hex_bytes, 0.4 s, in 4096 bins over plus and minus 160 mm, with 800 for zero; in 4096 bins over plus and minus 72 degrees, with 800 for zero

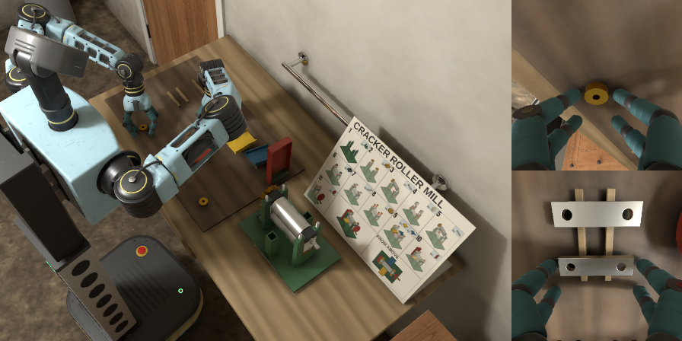R -134 1272 1089, 0 100 0, -81 0 -59, 92, tips 19 -54 131, 19 54 131, -19 54 131, -19 -54 131. L -375 1269 1045, 5 94 -34, 99 0 14, 37, tips 19 26 131, 19 -26 131, -19 -26 131, -19 26 131. Base. Camera 2119, 0 82 57, 100 1 0

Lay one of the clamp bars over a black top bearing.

80080080080080080046D8008768008007968018008008008008008008027FE80A800800800AC7800800800800800800800800800800800800800800800
